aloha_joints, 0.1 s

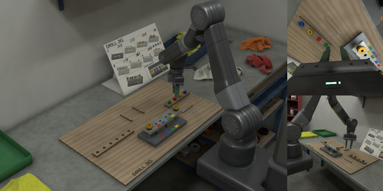R joints 12 40 92 0 48 117, 509 -160 119, 0 0 -100, -78 62 0, 33. Torso joints 481. Base. Camera -458 1136 1163, 56 -62 -55, -74 -68 0
[0.205, 0.700, 1.607, 0.000, 0.838, 2.036, 0.30, 0.481, 0.000, 0.000, 0.000]

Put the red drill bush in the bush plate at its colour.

[0.261, 0.786, 1.485, -0.005, 0.868, 1.853, 0.30, 0.481, 0.000, 0.000, 0.000]
